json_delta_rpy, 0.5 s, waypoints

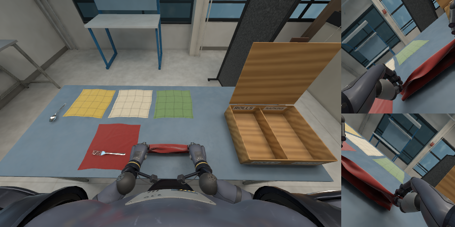R 327 -111 71, 38 4 -92, 92 9 38, 0, tips 16 48 121, 23 58 126, 4 54 125, -13 49 122, -28 51 109. L 327 134 72, 37 -4 -93, -92 12 -38, 0, tips 16 -45 122, 21 -57 126, 4 -54 124, -12 -51 122, -28 -53 109. Base. Head 0 54. Camera 123 0 715, 58 0 -81, 0 -100 0

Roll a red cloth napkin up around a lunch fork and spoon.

{"right": {"position": {"x": -32.8, "y": 0.2, "z": -28.8}, "rotation": {"roll": 0.7, "pitch": -5.7, "yaw": 0.0}, "thumb": {"thumb_x": 0.8, "thumb_y": 11.1, "thumb_z": -5.0}, "index": {"index_x": -2.4, "index_y": -16.0, "index_z": -6.1}, "middle": {"middle_x": 0.2, "middle_y": -6.5, "middle_z": -3.2}, "ring": {"ring_x": 0.0, "ring_y": 0.9, "ring_z": 0.0}, "little": {"little_x": 0.1, "little_y": 0.5, "little_z": 0.0}}, "left": {"position": {"x": -33.2, "y": 0.4, "z": -28.5}, "rotation": {"roll": -0.7, "pitch": -6.2, "yaw": 0.0}, "grip": 0.01, "thumb": {"thumb_x": 0.9, "thumb_y": -12.0, "thumb_z": -5.3}, "index": {"index_x": -0.9, "index_y": 10.4, "index_z": -3.8}, "middle": {"middle_x": 0.4, "middle_y": 3.4, "middle_z": -1.7}, "little": {"little_x": 0.2, "little_y": -1.3, "little_z": 0.0}}, "head": {"pan": -0.1, "tilt": 0.0}}
